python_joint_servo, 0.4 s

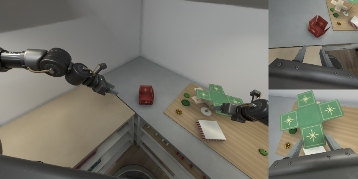R joints 104 69 -110 134 -71 -36 -18, 482 -421 953, 57 -12 -81, -20 -98 0, 78. L joints 107 52 -113 128 -39 -11 -72, 505 181 999, 38 -51 -77, -80 -60 0, 46. Torso joints 723. Base. Camera 129 11 1420, 68 10 -73, 14 -99 0
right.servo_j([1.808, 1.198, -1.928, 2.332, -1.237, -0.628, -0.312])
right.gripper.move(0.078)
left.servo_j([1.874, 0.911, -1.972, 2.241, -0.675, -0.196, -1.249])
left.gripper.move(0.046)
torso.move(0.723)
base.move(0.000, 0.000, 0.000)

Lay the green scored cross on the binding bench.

right.servo_j([1.821, 1.094, -1.831, 2.387, -1.055, -0.433, -0.730])
right.gripper.move(0.066)
left.servo_j([1.873, 0.912, -1.972, 2.240, -0.675, -0.196, -1.251])
